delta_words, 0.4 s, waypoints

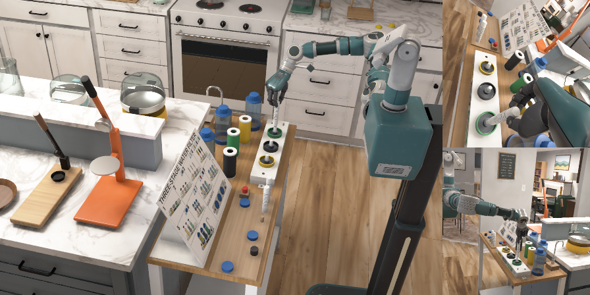R 256 1120 1803, 0 100 0, -72 0 -69, 13, tips 16 31 124, 23 60 125, 6 59 125, -10 43 56, -22 42 51. Base. Camera 2185, 1 60 80, 100 -2 0

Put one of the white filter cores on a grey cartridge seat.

R right 2 down 8 near 1 close 13t499516495i499493498m500490495r500500500l500500500 B500500500
